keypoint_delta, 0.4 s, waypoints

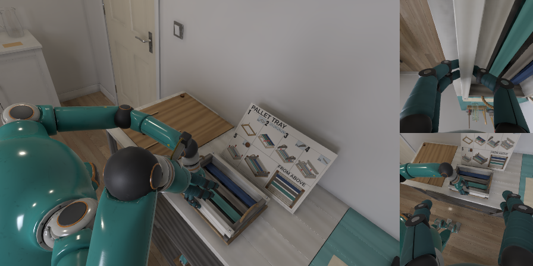R 6 425 343, 30 73 61, 87 6 -49, 126, tips 0 -75 146, 12 74 147, -12 74 147. L 81 801 516, 27 91 -31, 76 -1 65, 14, tips 0 16 145, 12 -15 146, -12 -15 147. Base. Camera 1683, 7 66 75, 99 -10 0

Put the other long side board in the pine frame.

R500500500 L500511501489499490510499508t500479490i500518492m500519492 B500500500
